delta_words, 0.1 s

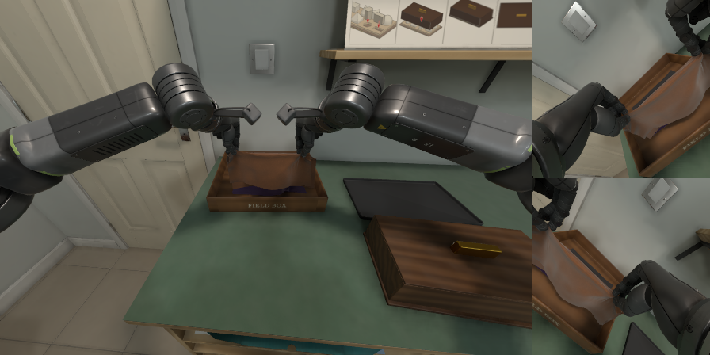R 99 224 441, 0 97 26, -21 -25 94, 0, tips 15 34 124, 23 45 124, 6 43 124, -10 43 56, -22 42 51. L -91 222 440, 0 96 27, -20 26 -94, 0, tips 20 -39 123, 20 -53 126, 5 -36 119, -10 -43 56, -22 -42 51. Base. Head 0 26. Camera 412, 0 59 81, 100 0 0

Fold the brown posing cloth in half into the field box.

R left 3 down 11 tipnear 2t504529487i496488494m498489493r500500500l500500500 L left 4 down 11 near 1 tipnear 2t499475488i499517493m499503498r500500499l500500500
